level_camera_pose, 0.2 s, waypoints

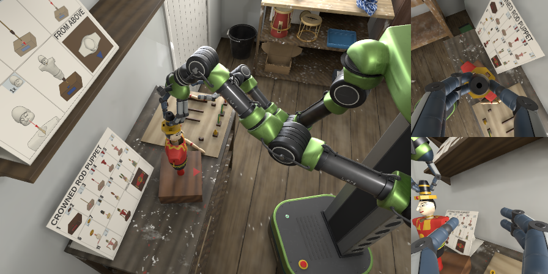R -59 802 854, -93 -21 -30, -31 0 95, 74, tips 0 -46 146, 12 45 146, -12 45 146. L -142 702 612, -30 89 -33, -70 3 71, 25, tips 0 22 144, 12 -19 146, -12 -20 146. Base. Camera 1877, -3 80 60, 100 4 0
R485700463407479470469500595074t500500500i500500500m500500500 L465676403470589467430503571025t500500500i500500500m500500500 B500500500

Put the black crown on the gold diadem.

R485700463407479470469500595075i500501500m500501500 L464677403470590467430503571010t500481493i500517494m500520492
